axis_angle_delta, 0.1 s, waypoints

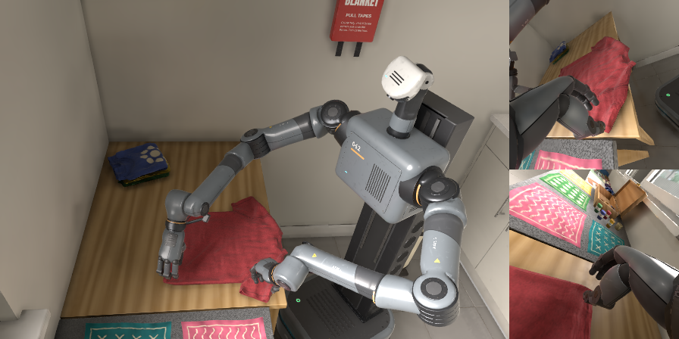R 702 -157 76, 0 1 -100, 67 74 0, 34, tips 17 22 123, 26 72 125, 6 72 124, -15 72 121. L 466 28 76, -2 0 -100, 0 100 0, 34, tips 17 -21 123, 26 -72 125, 6 -72 125, -15 -72 121. Base. Camera 943 583 1156, -43 -63 -65, -86 51 8

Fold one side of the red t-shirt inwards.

right position: 0.6 -0.7 -1.8; rotation: 0.38 -0.07 0.92 0.5; gripper: 3.4; thumb: 0.0 -0.1 0.0; index: 0.0 0.1 0.0; ring: 0.0 0.0 0.0
left position: 1.1 -0.8 -1.8; rotation: 0.56 0.25 0.79 0.3; gripper: 3.4; thumb: 0.0 0.1 0.1; index: 0.0 -0.1 0.0; middle: 0.0 0.0 0.0; ring: 0.0 0.0 0.0
base: 0.0 0.0 0.0
